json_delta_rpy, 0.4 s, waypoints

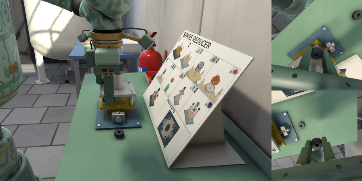R 422 -189 1013, 0 0 -100, -3 -100 0, 26. L 404 55 972, -1 0 -100, 78 62 0, 26. Base. Camera 420 -661 1225, 12 92 -38, 99 -13 2

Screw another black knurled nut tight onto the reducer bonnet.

{"right": {"position": {"x": 0.5, "y": 0.5, "z": -0.2}, "grip": 0.00}, "left": {"position": {"x": 1.4, "y": 1.5, "z": -0.4}, "rotation": {"roll": 0.5, "pitch": -0.1, "yaw": -1.2}, "grip": 0.32}, "base": {"forward": 0.1, "left": -0.1, "turn_left": 0.0}}
